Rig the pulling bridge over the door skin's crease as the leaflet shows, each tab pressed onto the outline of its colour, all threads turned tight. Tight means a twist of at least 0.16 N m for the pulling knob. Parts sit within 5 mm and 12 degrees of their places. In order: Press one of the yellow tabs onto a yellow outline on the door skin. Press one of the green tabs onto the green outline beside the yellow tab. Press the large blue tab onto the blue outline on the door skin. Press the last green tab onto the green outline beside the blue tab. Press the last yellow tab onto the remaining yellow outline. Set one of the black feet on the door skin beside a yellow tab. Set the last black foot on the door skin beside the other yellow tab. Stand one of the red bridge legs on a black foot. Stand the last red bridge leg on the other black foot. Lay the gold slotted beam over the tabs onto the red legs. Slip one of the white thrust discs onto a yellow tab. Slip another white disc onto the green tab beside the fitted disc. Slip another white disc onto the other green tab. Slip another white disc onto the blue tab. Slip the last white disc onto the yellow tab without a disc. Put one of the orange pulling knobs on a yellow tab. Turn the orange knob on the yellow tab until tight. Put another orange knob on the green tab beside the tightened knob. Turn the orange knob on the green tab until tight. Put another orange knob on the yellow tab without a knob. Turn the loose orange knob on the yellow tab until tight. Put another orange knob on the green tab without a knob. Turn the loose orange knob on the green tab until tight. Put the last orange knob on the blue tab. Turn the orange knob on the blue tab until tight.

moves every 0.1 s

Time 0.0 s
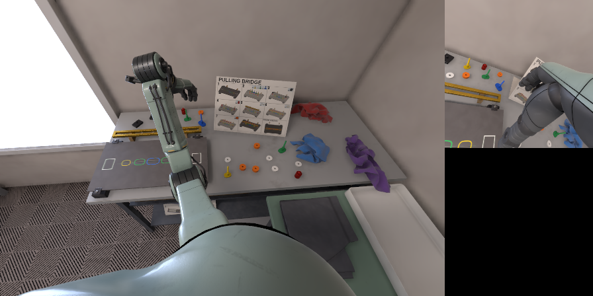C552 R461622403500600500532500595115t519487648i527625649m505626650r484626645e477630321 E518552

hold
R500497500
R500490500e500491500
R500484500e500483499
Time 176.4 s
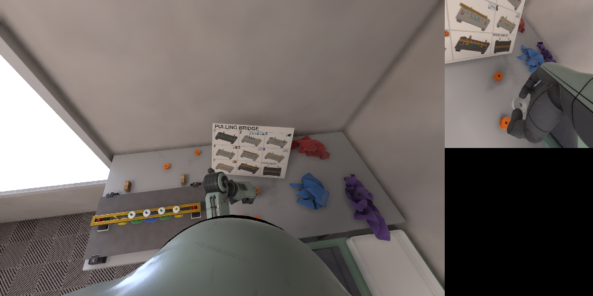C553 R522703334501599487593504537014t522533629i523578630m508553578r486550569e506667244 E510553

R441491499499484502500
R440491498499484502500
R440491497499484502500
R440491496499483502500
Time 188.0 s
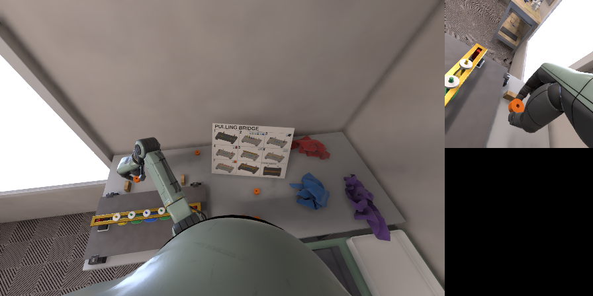C553 R402694355499600503400499500014t519533648i520579650m508554576r486552567e480655289 E510553

R482486460498468500500
R482486460498468500500
R482488460498468500500
R482490461498468500500
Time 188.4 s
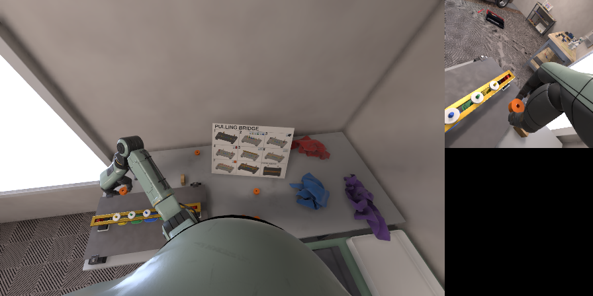C553 R394688338499600501412499453014t520533648i520579650m508554576r486552567e473652290 E510553

R482492461498468500500
R483496462499469500500
R484501465499472500500
R488510472498478500500
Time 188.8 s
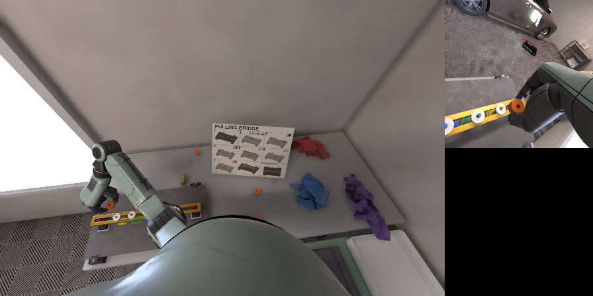C553 R387688322498600500441499419014t519533648i520579650m508554576r486552567e463648291 E510553

R492518481499485500500
R496521490499492500500
R499519497499497500500
R500511500
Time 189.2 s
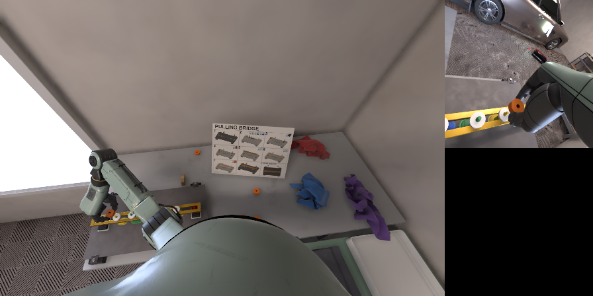C553 R385696318499600499450498413014t519533648i520579650m508554576r486552567e460647290 E510553

R500503500
hold
hold
R500507500499500502500
R500514501499500503500
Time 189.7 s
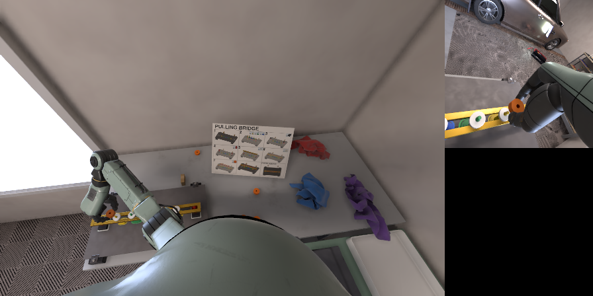C553 R385698318497600498450497413014t519533648i520579650m508554576r486552567e461647290 E510553

R501515501499500502500
R500512500
R500509500
R500507500
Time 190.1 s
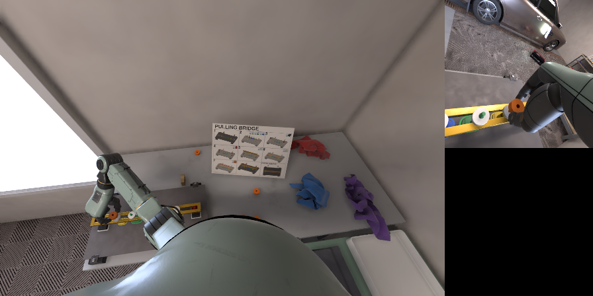C553 R385703318496600497450495413014t519533648i520579650m508554576r486552567e461647290 E510553

Rt503519495
hold
hold
R500500499500511500500
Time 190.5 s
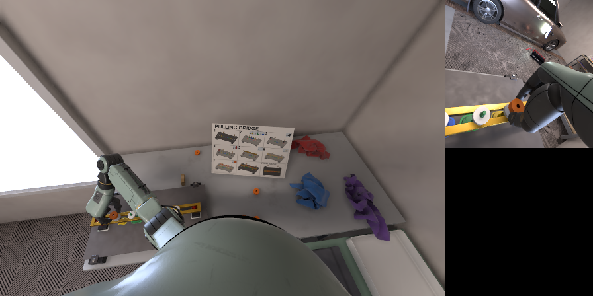C553 R385704318496600498450496413014t520533648i520579650m508554576r486552567e461647290 E510553

R501500499500524500500
R502500499500533500500
R501500499499539500500
R501501499500540501500
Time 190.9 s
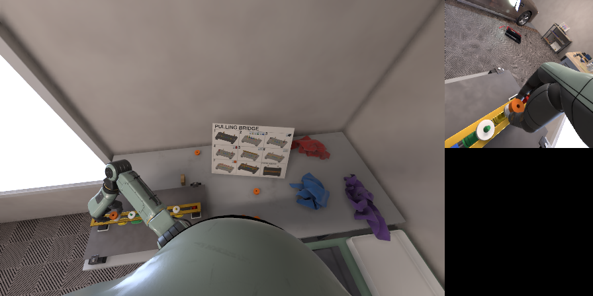C553 R385704318496600499416496446014t519533648i520579650m508554576r486552567e472656280 E510553

R501500499500538501500
R500500499500536501500
R500501499500535501500
R501500499500532501500
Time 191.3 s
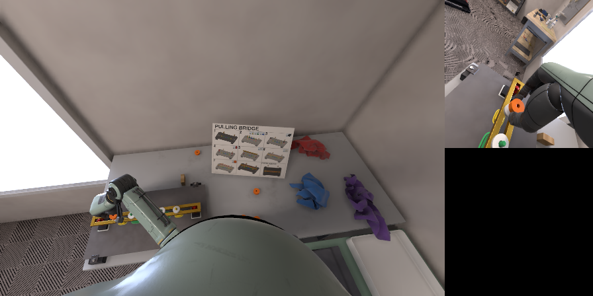C553 R385704318496600501400496498014t519533648i520579650m508554576r486552567e482663268 E510553

R500500499501530500500
R500501499501530500500
R500500499501530501500
R500500499501529501500
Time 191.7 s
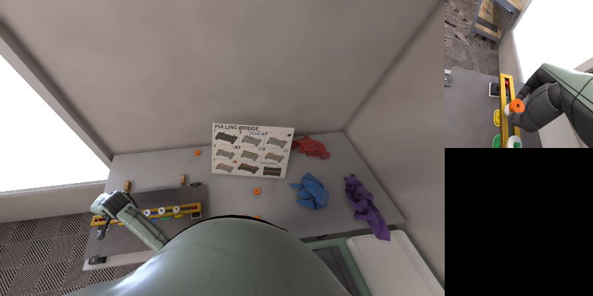C553 R385704318497600503410495543014t519534648i520579650m508554576r486552567e487665261 E510553

R500501500500529500500
R500500500500529500500
R500500499501529500500
R500501499501530500500
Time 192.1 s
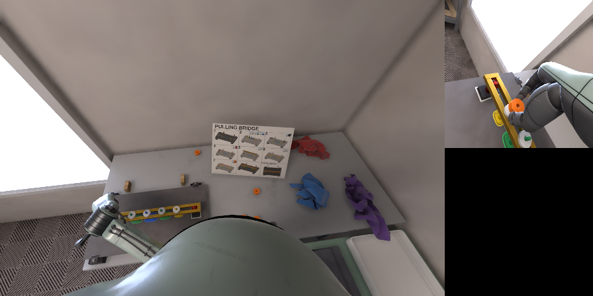C553 R385704318498600504437495577014t519534648i520579650m508554576r486552567e485665258 E510553

R500500500500531500500t504518495i503480494
R500500500500531499500
R500501500500533499500
R500501500500536499500
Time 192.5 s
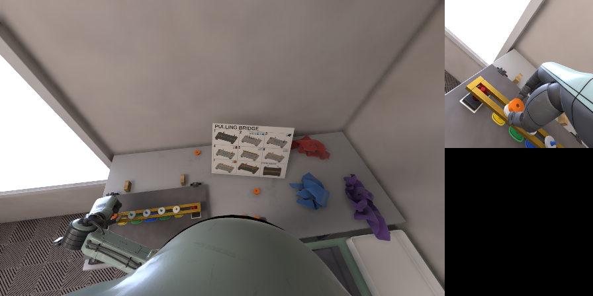C553 R385704318500600505474496597014t520534648i520579650m508554576r486552567e476662259 E510553

R499500500500538499500
R499501500500540499500
R500501500500541499500
R500500500500539499500t502512497i502487496
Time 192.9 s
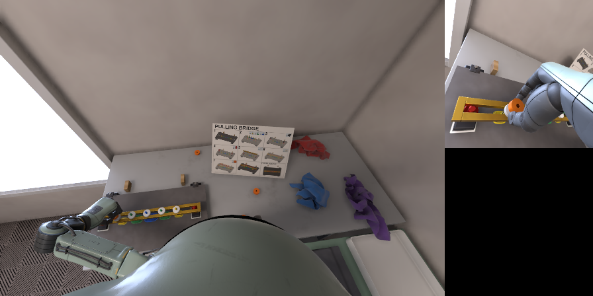C553 R385704318502600504541496591014t521534648i520579650m508554576r486552567e458655262 E510553

R500500501499531499500t500503499i500497499
R500500501499522499500t500499500i500501500
R501500500500511499500
Rt501500500i500501500
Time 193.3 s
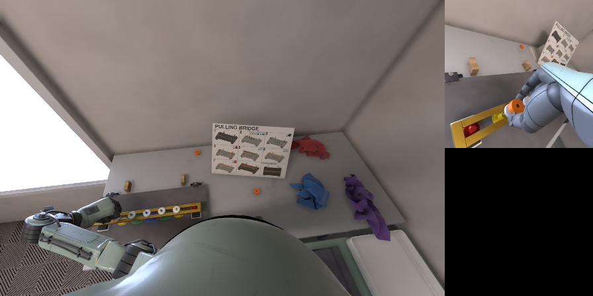C553 R385704318504600502569495572017t520531649i520581650m508554576r486552567e447647266 E510553

Rt501500500i500501500
Rt500497500i499504500
Rt499495500i499504500m500499505r500498504
Rt499495500m500498509r500497507
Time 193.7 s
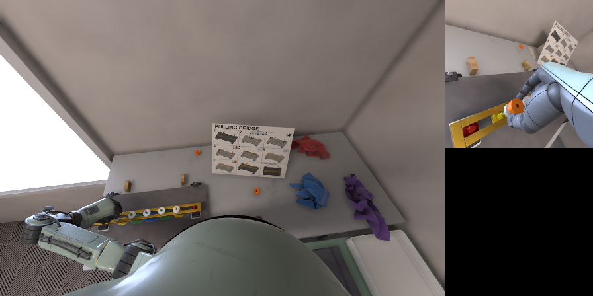C553 R385704318504600502569495572021t520529649i520584650m508554577r486552568e447647266 E510553

R500499500499498501500t499498500m500498509r500497508
R500498500498489503500m500499508r500499507
R501498500498477504500m500500505r500499505
R502499499499467503500
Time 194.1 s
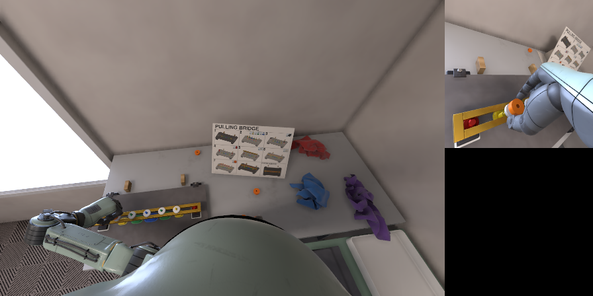C553 R385704318501600500555499583023t520527649i519586650m508552587r486549578e454652264 E510553

R502499499500461501500m500501502r500500502
R501500500500460500500
R500501501500461500500
R500501500500462501500
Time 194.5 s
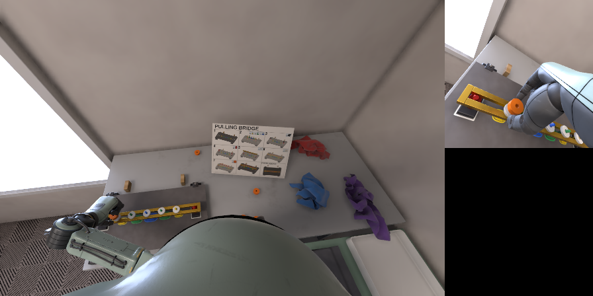C553 R385704318501600500498500600023t520527649i519586650m508553589r486549579e470660260 E510553

R500500500500464501500
R501500500501466501500
R501500500500468501500
R500500500500469501500
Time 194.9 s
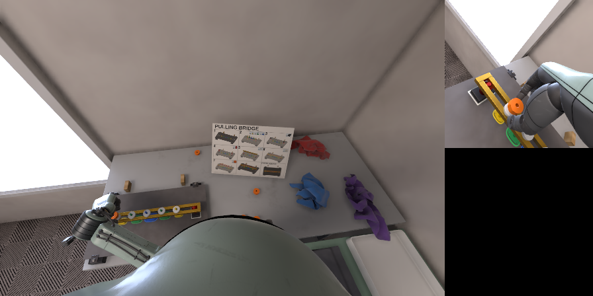C553 R385704318501600500447500585023t519527649i519586650m508553589r486549579e481664259 E510553

R499500501500469501500
R500501501499470501500
R500500500499470501500
R500500500500470501500
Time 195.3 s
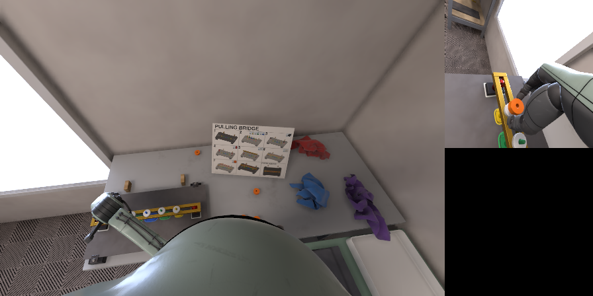C553 R385704318500600500414500551023t519527649i519586650m508553589r486549579e485664261 E510553

R500500501500469500500
R500500500499469500500
R499500500499469500500
R499500501499468500500
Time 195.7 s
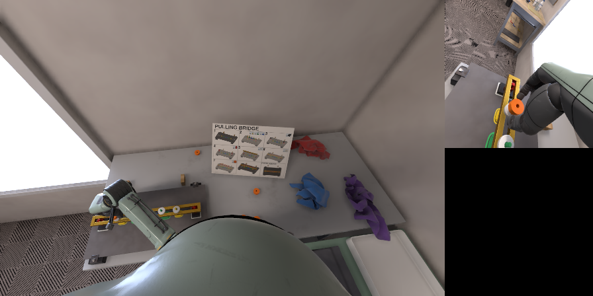C553 R385704318500600501400500506023t519527649i519586650m508553589r486549579e482663268 E510553

R500500501499466500500
R500500500499465500500
R500500500499463499500
R500499500499461499500
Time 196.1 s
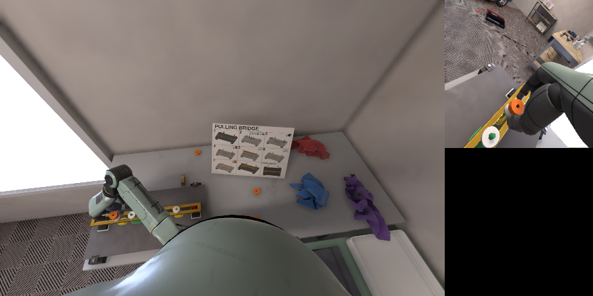C553 R385704318500600501412500453023t519527649i519586650m508553589r486549579e473657279 E510553

R499499500499459499500i500499500
R500499500499464499500t500501500i500498500
R500499500499472499500t500505499i501494499m499500499r500500499
R500499499500482500500t500501500i500498500m499500501r501500500
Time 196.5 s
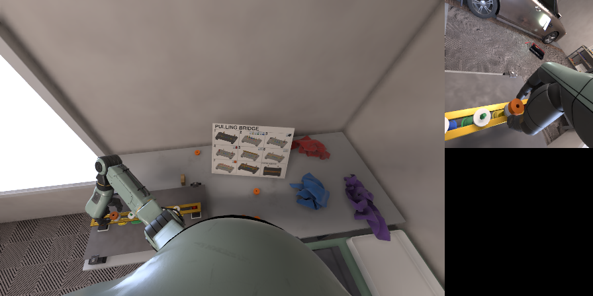C553 R385704318499600500449500414021t520528648i520583650m508553589r486549579e461647289 E510553

Rt500504500i501496500
R501500499500499499500i500496500m500500501r500500501
R501500500t500504500i500495500
Rt500501500i500498500
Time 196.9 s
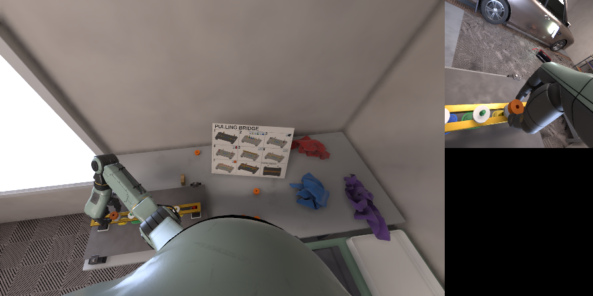C553 R385704318500600500454500411017t519530649i520581650m508552590r487549580e459646290 E510553

Rt501508498i501491498m500500498r500500498
Rt502515496i503484495m500500496r500500496
Rt502518495i503481494
R500500500500507500500t502519495i503481494m500500496r500500496
